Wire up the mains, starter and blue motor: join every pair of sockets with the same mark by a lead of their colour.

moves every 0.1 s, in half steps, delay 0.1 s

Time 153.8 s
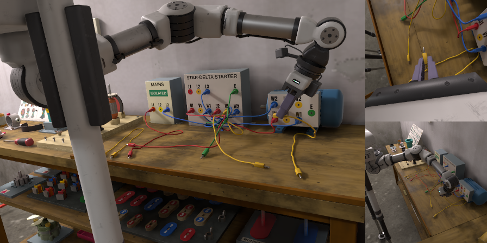C515 R558558447462587532564500577010e497490456

R501500545500570500500
R503504546500568500500e459484539
R506508548500568500500e457490541
R508514549500570500500
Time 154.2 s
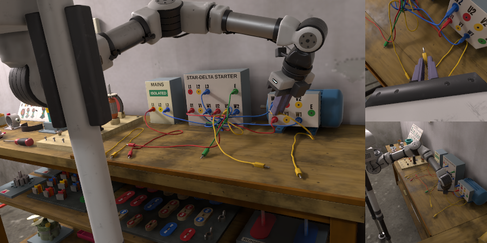C515 R559558456482587546593500537010e490486462

R510518549500570500500
R514526548500570500500
R518536549500568500500
R522544549500564500500
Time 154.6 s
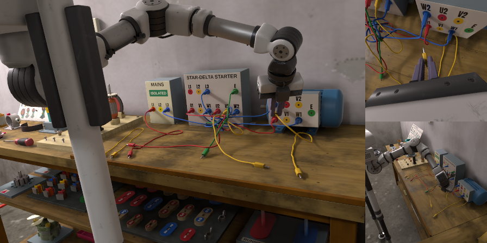C515 R562564467509587549598500482010e478485473

R526548546500558500500
R526548538500546500500
R523544530500534500500
R513526516500520500500
